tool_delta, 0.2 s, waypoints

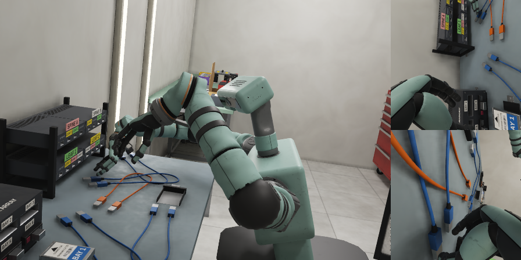R -279 525 1421, -66 70 -27, 38 0 -93, 20, tips 13 17 104, 13 62 105, 5 37 63. L -120 301 933, -33 87 -37, 74 0 -68, 41, tips 13 -13 104, 18 -66 105, 4 -66 105. Base. Camera 561, 3 23 97, 99 -11 0

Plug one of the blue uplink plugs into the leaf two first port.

R513501513499501500496t500503500i500497500m500500500 L500500501500500500499t500499500i500500500m500500500 B500500500
